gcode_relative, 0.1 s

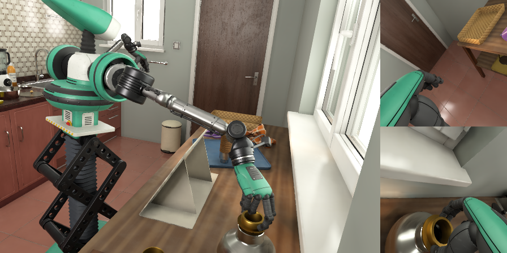R -20 -892 172, -5 1 -100, -31 -95 1, 52, tips 15 13 124, 24 79 125, 6 81 125, -10 43 56, -22 42 51. L 546 295 367, 0 0 -100, -100 0 0, 96, tips 15 12 123, 21 -106 124, 4 -106 125, -13 -107 122, -28 -104 102. Base. Camera -602 -1156 597, 72 62 -30, 67 -74 7

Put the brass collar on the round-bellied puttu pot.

T1 G91 G1 X0.2 Y0.2 Z-2.7 A0.0 B0.0 C0.0 S37.6
